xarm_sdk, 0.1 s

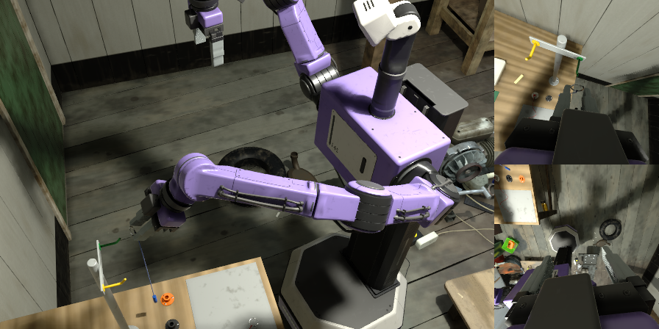R 404 -275 547, 0 0 -100, 0 -100 0, 94. L 724 46 402, 62 -24 -75, -15 -97 19, 24. Base. Camera 779 677 1291, -29 -58 -76, -89 46 -1
right.set_servo_cartesian([404.1, -275.0, 547.0, 180.0, 0.0, 0.0])
right.set_gripper_position(850)
left.set_servo_cartesian([724.2, 46.4, 401.7, 165.6, -39.4, 0.6])
left.set_gripper_position(219)
base.move(0.0, 0.0, 0.0)

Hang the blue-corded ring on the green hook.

right.set_servo_cartesian([404.3, -275.1, 546.9, 180.0, 0.0, 0.0])
left.set_servo_cartesian([738.8, 44.0, 396.2, 164.9, -41.4, 1.0])
left.set_gripper_position(205)
base.move(0.2, 0.0, 0.0)
